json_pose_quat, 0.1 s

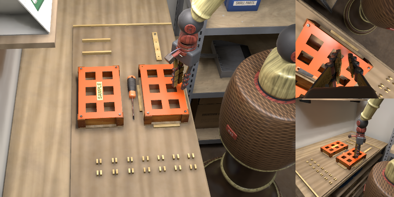R 321 -195 112, 1 1 -100, -27 96 1, 19. Base. Camera 978 623 1208, -35 -55 -75, -87 48 5
{"arm": {"position": [0.321, -0.195, 0.112], "rotation": [0.005, -0.139, 0.990, 0.005], "gripper": 0.019}, "base": [0.000, 0.000, 0.000]}

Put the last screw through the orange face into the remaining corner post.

{"arm": {"position": [0.306, -0.252, 0.117], "rotation": [-0.002, -0.242, 0.970, -0.002]}}
